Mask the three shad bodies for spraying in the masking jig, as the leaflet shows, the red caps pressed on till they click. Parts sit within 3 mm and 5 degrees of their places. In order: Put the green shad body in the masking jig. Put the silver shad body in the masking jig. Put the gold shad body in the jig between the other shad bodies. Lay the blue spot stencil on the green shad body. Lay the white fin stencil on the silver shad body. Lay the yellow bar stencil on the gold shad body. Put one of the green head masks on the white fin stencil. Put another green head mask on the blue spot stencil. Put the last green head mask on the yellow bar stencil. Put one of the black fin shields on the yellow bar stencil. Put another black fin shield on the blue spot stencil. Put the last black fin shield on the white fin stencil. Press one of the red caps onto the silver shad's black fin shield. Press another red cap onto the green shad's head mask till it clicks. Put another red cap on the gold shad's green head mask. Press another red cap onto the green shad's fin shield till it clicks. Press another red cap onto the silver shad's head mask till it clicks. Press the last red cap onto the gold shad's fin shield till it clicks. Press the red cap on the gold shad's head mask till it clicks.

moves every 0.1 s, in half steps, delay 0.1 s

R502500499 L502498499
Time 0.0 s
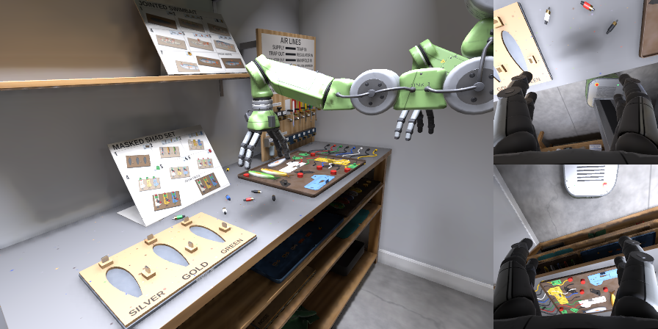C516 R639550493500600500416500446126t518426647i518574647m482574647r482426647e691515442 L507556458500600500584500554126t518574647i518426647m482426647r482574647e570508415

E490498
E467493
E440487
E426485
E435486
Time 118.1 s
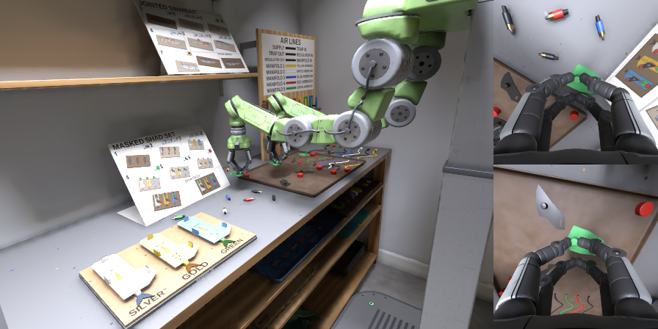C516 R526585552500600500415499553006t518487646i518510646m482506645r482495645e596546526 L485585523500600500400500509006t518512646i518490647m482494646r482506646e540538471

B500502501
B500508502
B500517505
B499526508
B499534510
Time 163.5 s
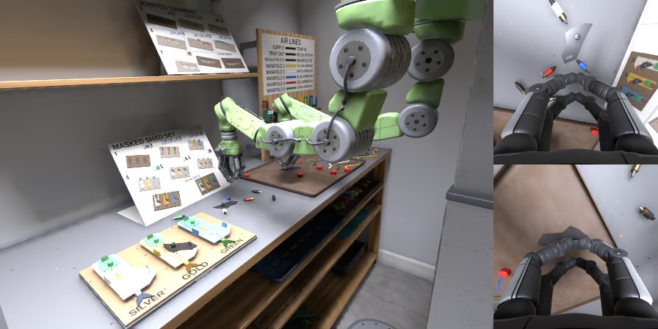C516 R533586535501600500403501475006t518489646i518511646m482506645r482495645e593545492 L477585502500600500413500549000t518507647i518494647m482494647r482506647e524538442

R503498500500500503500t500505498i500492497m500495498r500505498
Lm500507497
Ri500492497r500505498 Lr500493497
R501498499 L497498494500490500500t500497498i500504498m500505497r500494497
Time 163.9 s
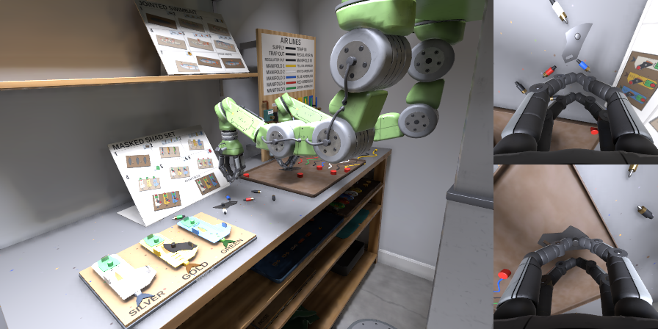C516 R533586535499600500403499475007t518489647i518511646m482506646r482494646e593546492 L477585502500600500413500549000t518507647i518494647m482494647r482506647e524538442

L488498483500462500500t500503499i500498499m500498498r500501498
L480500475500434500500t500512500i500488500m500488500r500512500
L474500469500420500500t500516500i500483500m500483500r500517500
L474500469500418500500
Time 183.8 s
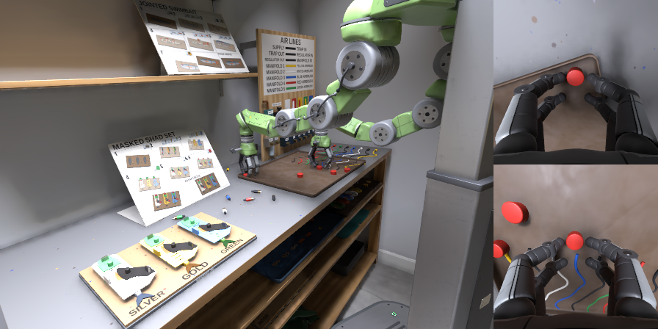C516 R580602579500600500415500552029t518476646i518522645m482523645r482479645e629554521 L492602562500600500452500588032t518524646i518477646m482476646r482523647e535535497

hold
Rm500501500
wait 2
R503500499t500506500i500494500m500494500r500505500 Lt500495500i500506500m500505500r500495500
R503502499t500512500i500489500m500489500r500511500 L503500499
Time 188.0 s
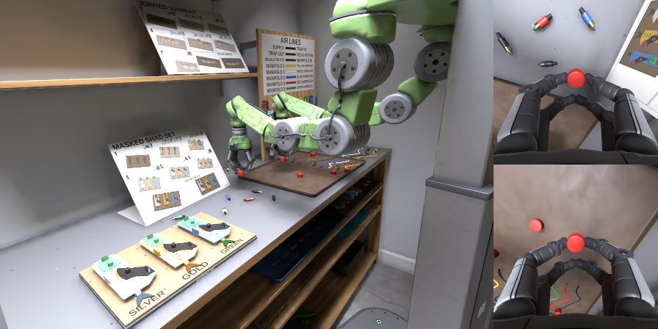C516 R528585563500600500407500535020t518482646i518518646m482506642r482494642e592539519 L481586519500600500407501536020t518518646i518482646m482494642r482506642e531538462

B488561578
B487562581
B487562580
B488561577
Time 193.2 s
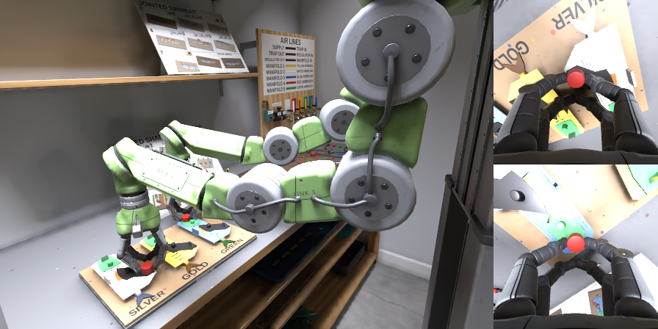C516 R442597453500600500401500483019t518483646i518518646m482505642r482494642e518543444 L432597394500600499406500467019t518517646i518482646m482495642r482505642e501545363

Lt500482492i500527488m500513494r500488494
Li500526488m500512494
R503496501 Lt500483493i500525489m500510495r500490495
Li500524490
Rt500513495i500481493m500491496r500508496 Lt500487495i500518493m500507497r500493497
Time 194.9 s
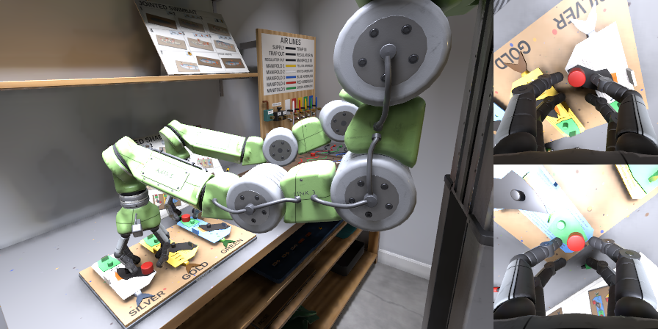C516 R442596453500600500401500483039t519472646i518528647m482525646r482475646e518543444 L432596394500600500406500467040t518529647i518473647m482475646r482525646e502545363

R504484498 L502486499
R505470502500498500500r500499500 L503474501r500501500
R515454509500490500500 L503458512500494500500
R533448518500476500500 L506448528500484500500
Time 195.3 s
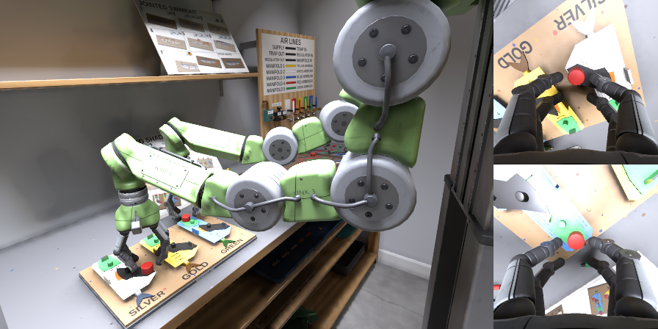C516 R442593453500600500402500483039t519473646i518528647m482527646r482473646e518542444 L432594394500600500406500467039t518528647i518473647m482473647r482527647e502544363

R560458539500454500500 L510456561500466500500
R582478555499434498500 L517474589500452500500
R597492563501422497500 L517486604500444500500
R600496564501420497500 L516492603500442500500
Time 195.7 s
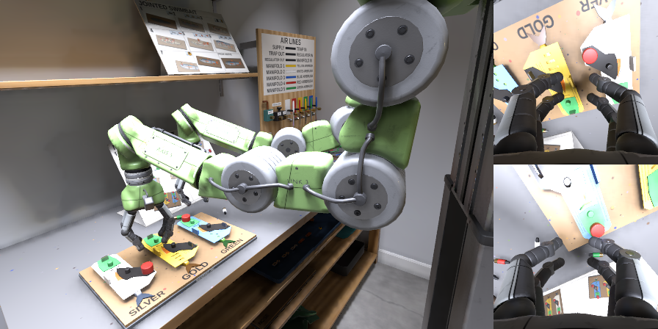C516 R452585460499600500411499454039t519473646i518528647m482527646r482473646e526544446 L433586405500600500415500447039t518528647i518473647m482473647r482527647e500537369

R599500562500420496500 L514496588500448500500
R594500560500422496500 L512498569501460502500
R583500552501430497500 L507498539503478501500
R567498540501446497500 L503498512503492501500
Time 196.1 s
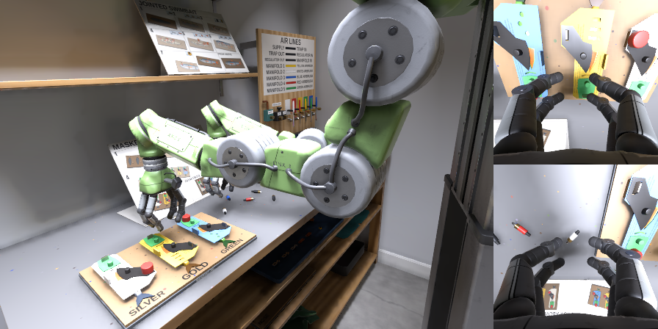C516 R472585473499600500449499414039t519473646i518528647m482527646r482473646e542546449 L436585424501600499439500420039t518528647i518473647m482473647r482527647e498531378

R540500521501468497500
R517500508
hold
hold
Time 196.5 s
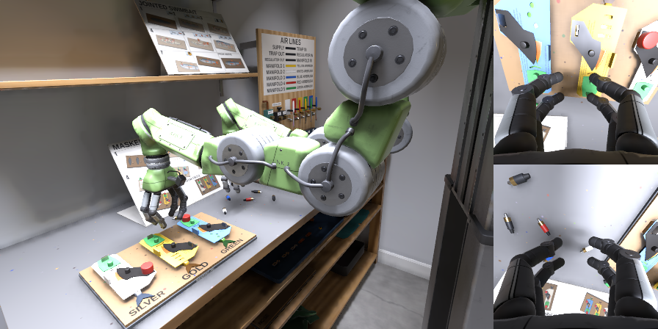C516 R481585479499600500473500404039t519473646i518528647m482527646r482473646e549545450 L436585426500600500442500418039t518528647i518473647m482473647r482527647e498531379

hold
hold
R501498497
hold
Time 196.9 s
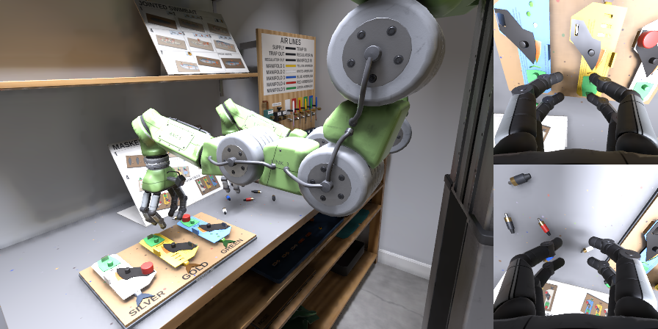C516 R481585479500600500473500404039t519473646i518528647m482527646r482473646e549545450 L436585426500600500442500418039t518528647i518473647m482473647r482527647e498531379

hold
hold
B500497497
B499490489
B497479476
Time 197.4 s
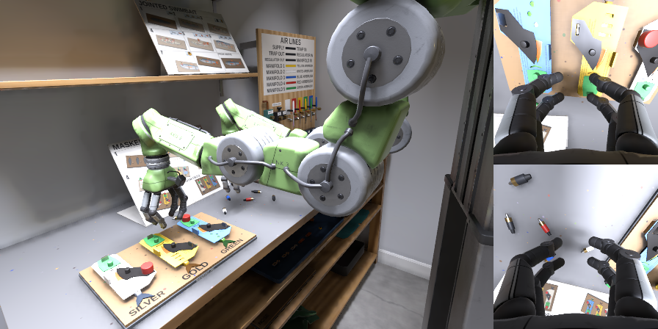C516 R481585480500600500472500404039t519473646i518528647m482527646r482473646e549545450 L437585427500600500442501419039t518528647i518473647m482473647r482527647e498531379

B495468462
B494458451
R508500507 B492450441
B490444434
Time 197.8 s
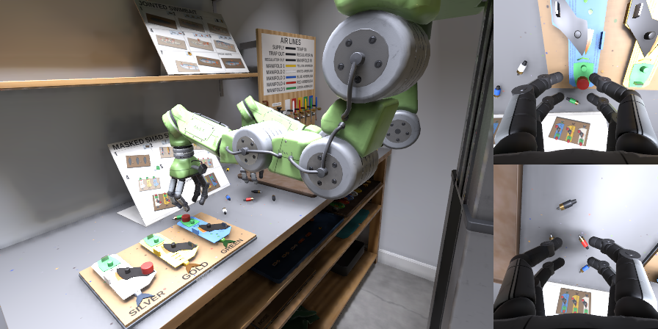C516 R501585502500600500461500408039t519473646i518528647m482527646r482473646e563545463 L451585455500600500433501426039t518528647i518473647m482473647r482527647e505531398

B489439429
B489437426
B489438426
B489440428
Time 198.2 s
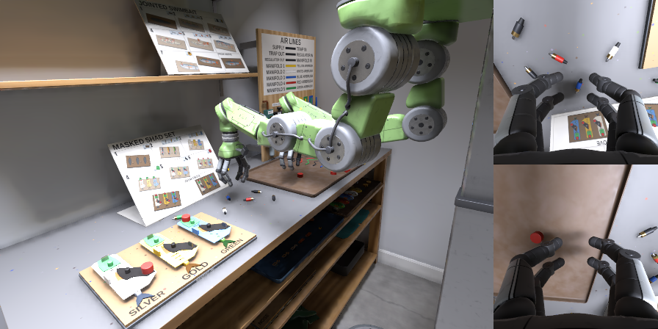C516 R543585536500600500443500418039t519473646i518528647m482527646r482473646e594545484 L484585501500600500419500441039t518528647i518473647m482473647r482527647e524531432

B490443432
B491449440
B493457449
B495467461
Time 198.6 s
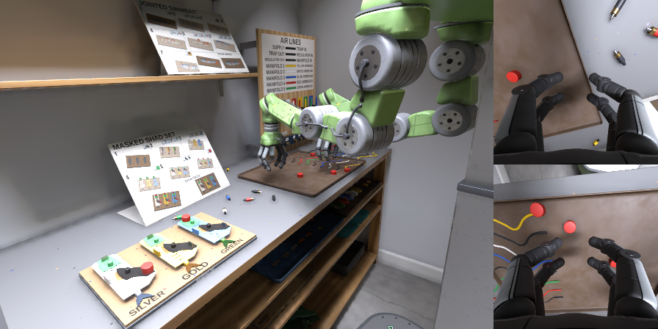C516 R587585559500600500429500430039t519473646i518528647m482527646r482473646e628545499 L522585535500600500410500457039t518528647i518473647m482473647r482527647e549531461

B497478473
B499489486
hold
hold
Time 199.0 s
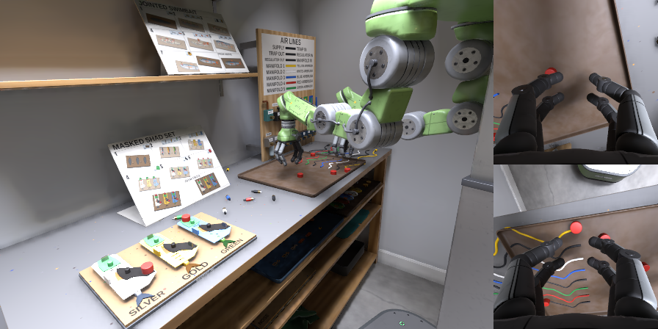C516 R603585565500600500424500435039t519473646i518528647m482527646r482473646e643545503 L537585546500600500407500464039t518528647i518473647m482473647r482527647e562531473

hold
hold
hold
R510520495t500496500i500504500m500505500r500496500 L520506513500488500500t500503500i500496500m500496500r500504500
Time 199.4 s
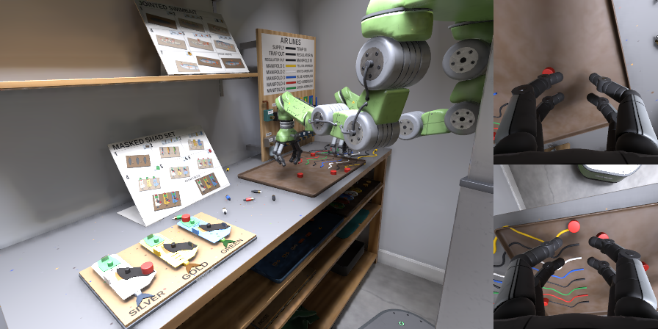C516 R602585565500600500424500435039t519473646i518528647m482527646r482473646e643545503 L536585545500600500407500464039t518528647i518473647m482473647r482527647e561531473

R513542491t500490500i500509500m500510500r500490500 L535516527500476500500t500509500i500491500m500490500r500509500
R510556492t500489500i500510500m500511500r500489500 L547528539500468500500t500511500i500489500m500489500r500511500
R508550495i500508500 L550536541500464500500t500508500
R504532498 L542540531500472500500
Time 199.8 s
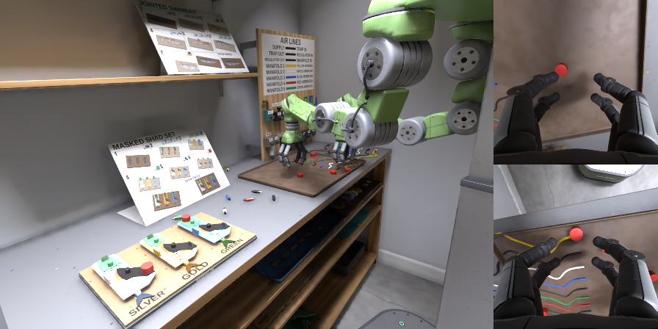C516 R604593564500600500424500435056t519463646i518536647m482536646r482464646e645550502 L543589551500600500415500448056t518536647i518465647m482464647r482536647e564530476

L526538519502482501500
L513526506
hold
hold
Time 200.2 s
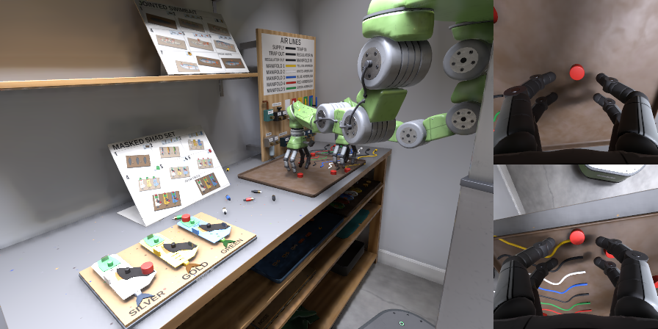C516 R604596564500600500424500435061t519461646i518538647m482538646r482462646e645552501 L548596555500600500421500438061t518538647i518462647m482462647r482538647e566531480

hold
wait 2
L499500497
R499500497 L498500496
hold
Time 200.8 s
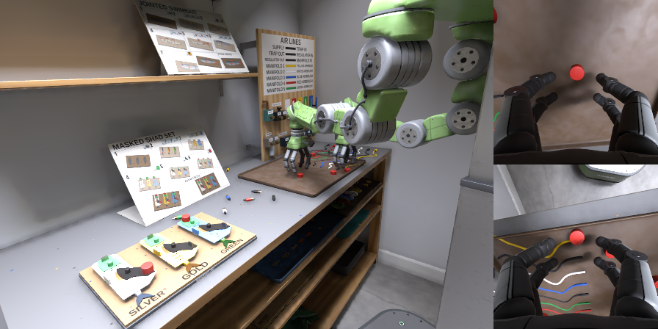C516 R604596564500600500424500435061t519461646i518538647m482538646r482462646e645552501 L548596555500600500421500439061t518538647i518462647m482462647r482538647e566531480

hold
hold
R499494497t500506500i500494500m500494500r500506500 L498494499t500494500i500506500m500506500r500494500
R499490497t500511500i500489500m500489500r500511500 L498490499t500489500i500511500m500511500r500489500
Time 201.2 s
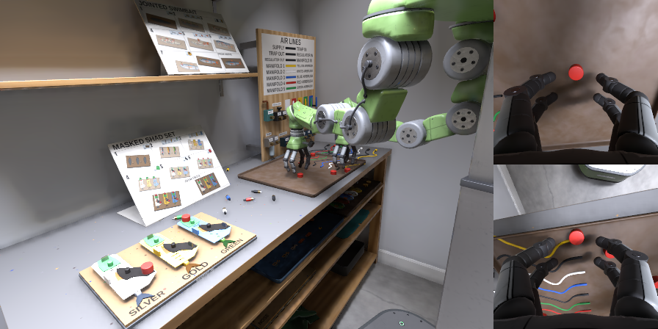C516 R604596564500600500424500435061t519462646i518538647m482538646r482462646e645552501 L548596555500600500421500439061t518538647i518462647m482462647r482538647e566531480

R498494496t500506499i500490499m500491499r500509499 L498494499t500493499i500510499m500510499r500490499
R498504496t500501500i500499500m500499500r500501500 L501504498t500499500i500502500m500501500r500499500
R497516498t500503500i500497500m500497500r500502500 L501518498t500498500i500503500m500502500r500497500
R498524499t500508499i500489498m500489498r500510498 L501526498t500491498i500512497m500511498r500489498
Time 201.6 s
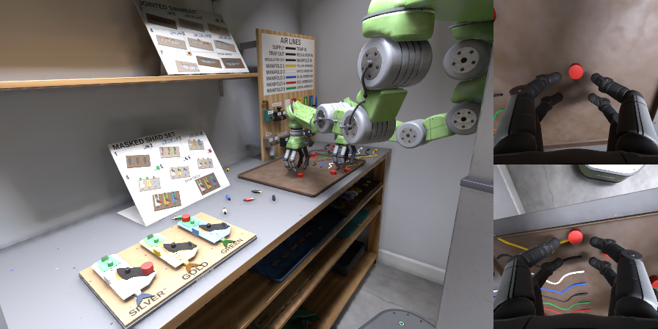C516 R604596564500600500424500435045t519468646i518530646m482530646r482469646e645552501 L547596555500600500421500439045t518531646i518470647m482470646r482530646e565531480

R501524498t500518495i500474492m500474492r500526493 L499524497t500498500i500503500m500502500r500498500
R501520498t500501500i500500501m500500501r500501500 L499518497t500495499i500507498m500507499r500494499
Ri500508502r500494502 L499510497t500503501i500495501m500496501r500504501
R502504497t500491503i500515504m500514504r500487504
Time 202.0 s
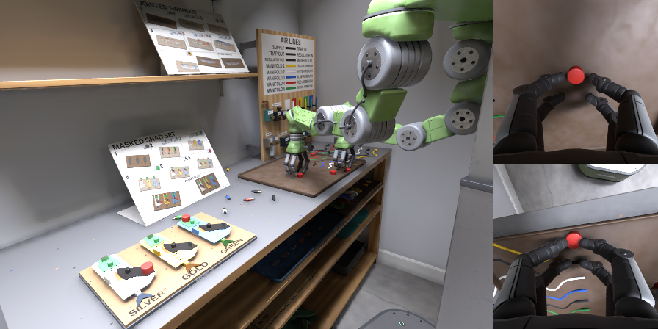C516 R604601564500600500424500434022t519479644i518517644m482517644r482482644e645555501 L547601555500600500421500439033t518525646i518477646m482476646r482524646e565533480

Ri500508501
Ri500502500m500502500
Rt500502500i500497500m500497500r500502500 Lt500498500i500502500m500503500r500498500
Rt500508500i500491500m500491500r500508500 L501500498t500492500i500508500m500509500r500492500
R499500497t500512500i500488500m500488500r500512500 Lt500488500i500511500m500512500r500489500
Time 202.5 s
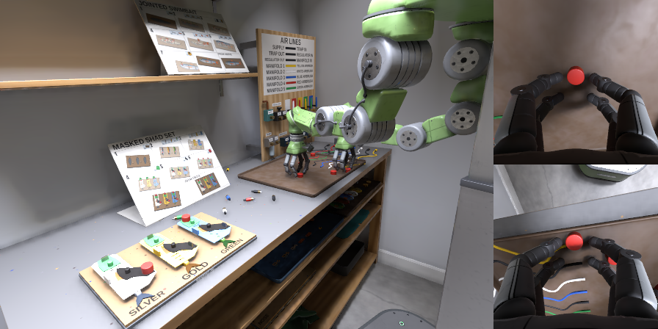C516 R604602564500600500424500434039t519473646i518528646m482527646r482473646e645555500 L547602556500600500421500439038t518527646i518473646m482473647r482527646e565533480

Rt500501500i500498500m500498500r500502500 Lt500499500i500502500m500502500r500498500
Rt500506498i500491497m500491497r500509497 Lt500495499i500509498m500509498r500491498
Rt500510496i500485494m500486494r500514494 Lt500490496i500515494m500514494r500486495
Rt500515495i500479492m500480492r500520492 Lt500484494i500521492m500520492r500480492
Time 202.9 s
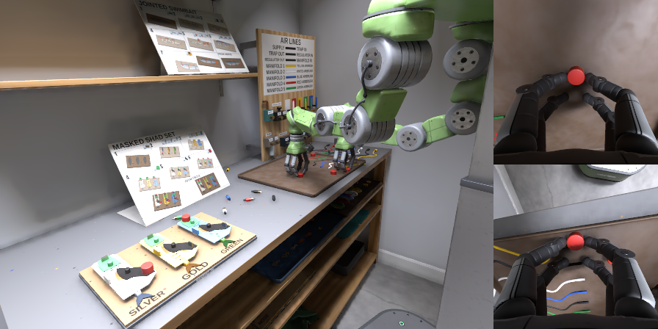C516 R604602564500600500424500435025t519479646i518520646m482519646r482481646e645555500 L547602556500600500421500439026t518521647i518480646m482481646r482520646e565533480

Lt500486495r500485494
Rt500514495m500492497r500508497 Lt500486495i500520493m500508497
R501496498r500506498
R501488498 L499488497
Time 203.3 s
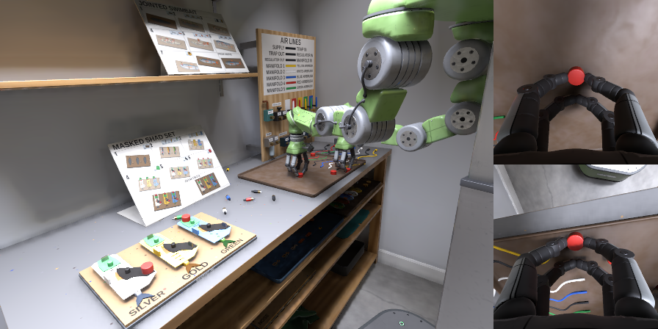C516 R604602564500600500424500434021t519481646i518518646m482506641r482494641e645555500 L547602556500600500421500439021t518519646i518482646m482495642r482507642e565533480

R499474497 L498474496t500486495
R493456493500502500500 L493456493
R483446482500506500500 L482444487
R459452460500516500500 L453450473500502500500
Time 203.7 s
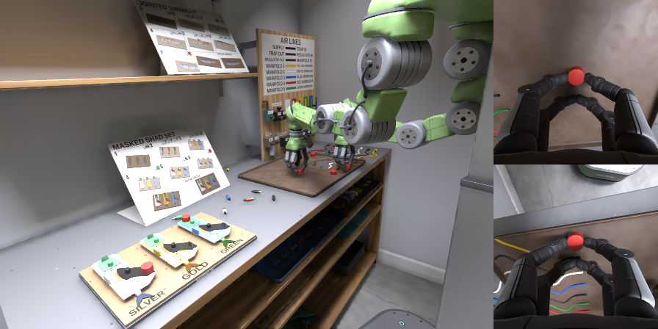C516 R603595563500600500424500435021t519481646i518518646m482506642r482494642e645553501 L546596555500600500421500439021t518519646i518482646m482495642r482507642e565531480

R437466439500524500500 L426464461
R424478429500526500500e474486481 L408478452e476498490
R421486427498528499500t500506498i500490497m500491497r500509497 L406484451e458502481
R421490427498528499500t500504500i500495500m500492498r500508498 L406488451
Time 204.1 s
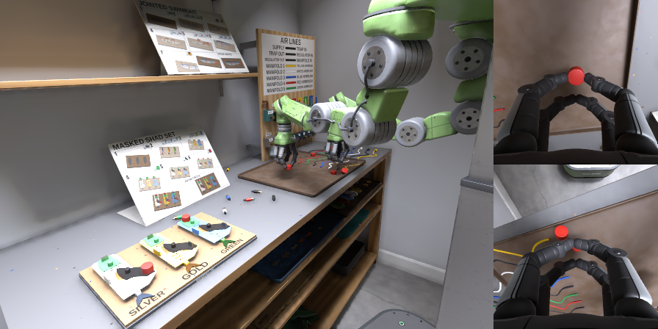C516 R590589551500600501414500448000t519492642i518504641m482506642r482494642e641550498 L531589547500600500420500439021t518519646i518482646m482495642r482507642e560530476

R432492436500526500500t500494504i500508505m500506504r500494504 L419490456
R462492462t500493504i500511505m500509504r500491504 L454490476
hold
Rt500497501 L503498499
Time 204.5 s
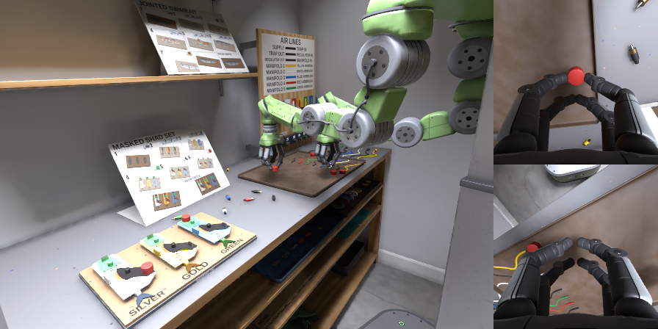C516 R578588541501600501408501461008t519487646i518511645m482511646r482489646e636549495 L517587541501600500420501439021t518519646i518482646m482495642r482507642e553530472

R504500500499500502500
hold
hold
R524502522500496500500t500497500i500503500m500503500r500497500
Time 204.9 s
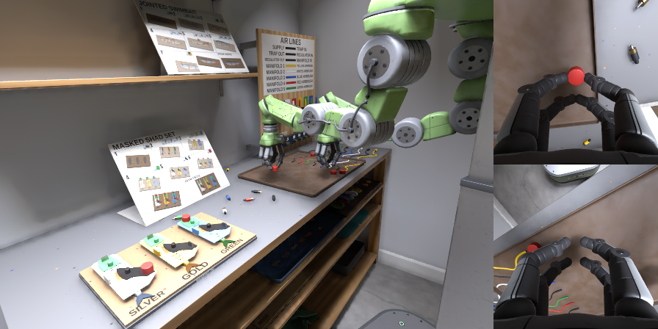C516 R578588541500600500408500461013t519485647i518515646m482514646r482485646e636549495 L517587541500600500420500439021t518519646i518482646m482495642r482507642e553530472

R552508549500492500500t500492500i500508500m500509500r500492500e520492513 Le498502503
R573514569500490500500t500486500i500514500m500514500r500486500
R578518575500490500500t500483500i500517500m500518500r500483500
R568532561500490500500t500484500i500517500m500517500r500483500
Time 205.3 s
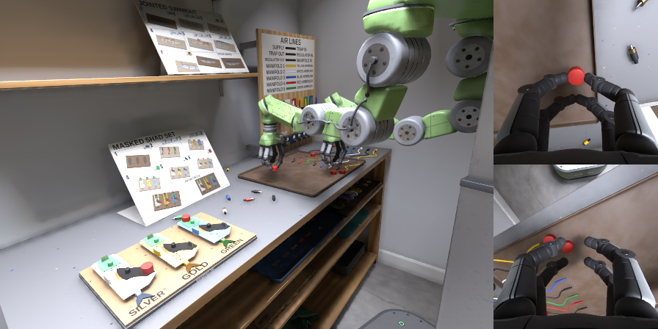C516 R589590551500600500410500456032t519475647i518524647m482524647r482476647e639548497 L517587541500600500420500439021t518519646i518482646m482495642r482507642e553530472

R546538543i500512500m500512500r500488500
R525528520500496500500
R508510505t500498500
R501500498503500499500
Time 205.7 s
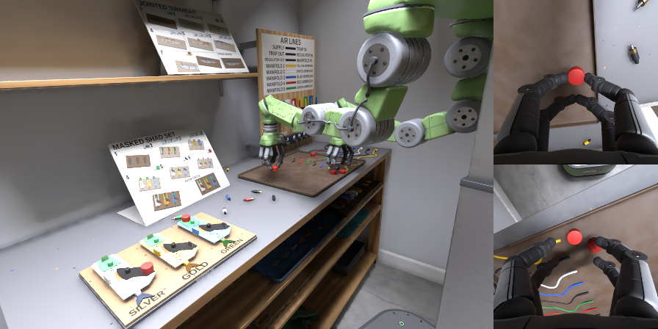C516 R597596560500600499412499452059t519462647i518538647m482538647r482462647e643551500 L517587541500600500420500439021t518519646i518482646m482495642r482507642e553530472

R499498497
hold
hold
hold
R514492523509500494500
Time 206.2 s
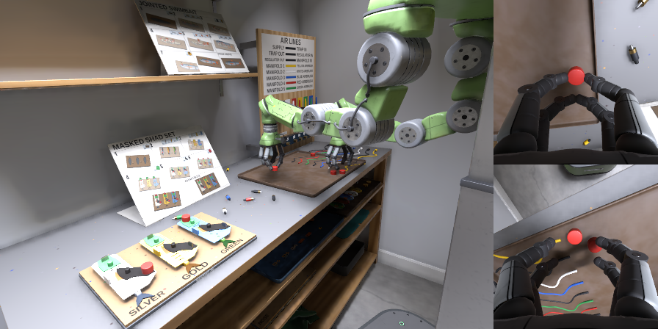C516 R597596560500600500412500453060t519462647i518538647m482538647r482462647e643552500 L517587541500600500420500439021t518519646i518482646m482495642r482507642e553530472

R525490544516500489500
R521504542514500490500
R514526523509500494500
R508530510
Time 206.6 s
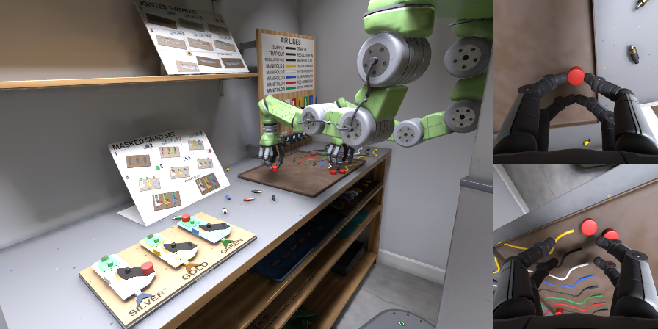C516 R601596566506600507412509453060t519462647i518538647m482538647r482462647e642551502 L517587541500600500420500439021t518519646i518482646m482495642r482507642e553530472

R503524502
R501510498
hold
R504498493
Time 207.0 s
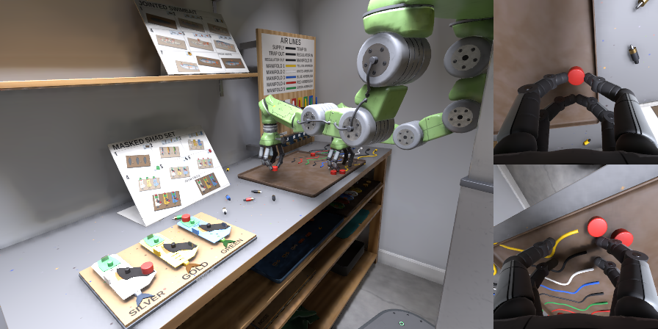C516 R601601568507599509412510453060t519462647i518538647m482538647r482462647e643554501 L517587541500600500420500439021t518519646i518482646m482495642r482507642e553530472

R508498491
R511500490
R511498490
hold
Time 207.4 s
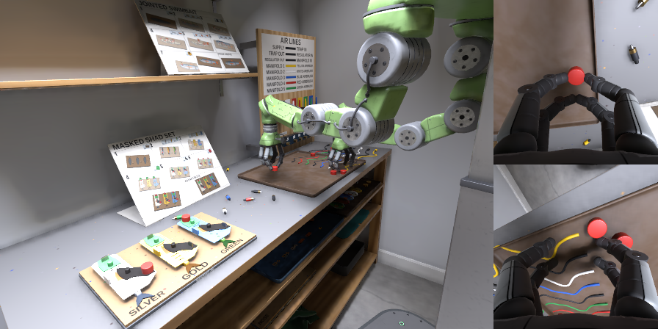C516 R603601567507599509412510453060t519462647i518538647m482538647r482462647e644554500 L517587541500600500420500439021t518519646i518482646m482495642r482507642e553530472

R502496497
R499482497500498500500
R496466491497496501500
R501470461492486505500
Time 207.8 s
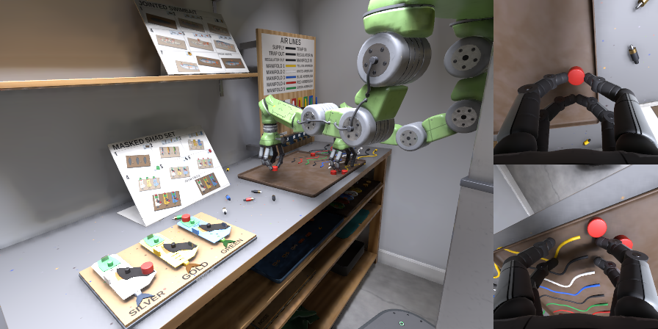C516 R603600566507599509413510453060t519462647i518538647m482538647r482462647e644554499 L517587541500600500420500439021t518519646i518482646m482495642r482507642e553530472

R506482430487478506500
R508496423486476508500
R507502440489482507500
R505506465492490505500
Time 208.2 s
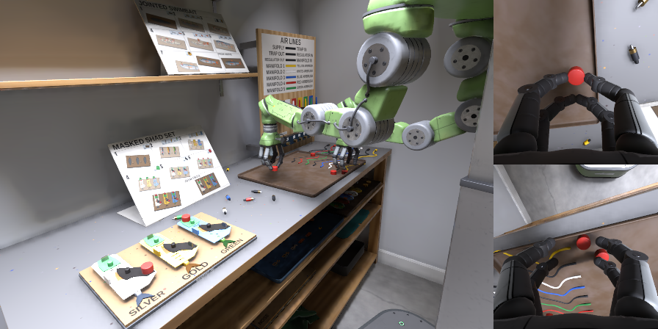C516 R604595555502600503419503442060t519462647i518538647m482538647r482462647e648553494 L517587541500600500420500439021t518519646i518482646m482495642r482507642e553530472

R501502487
hold
hold
R492494505500464500500 L502490497
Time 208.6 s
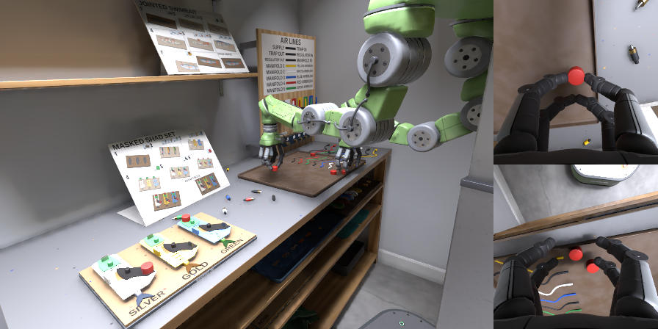C516 R604596551500600500422500438060t519462647i518538647m482538647r482462647e650553491 L517587541500600500420500439021t518519646i518482646m482495642r482507642e553530472

R487488509500428500500 L502482497
R488484504500410500500
R491486499500410500500
R492486497500410500500 L501498498
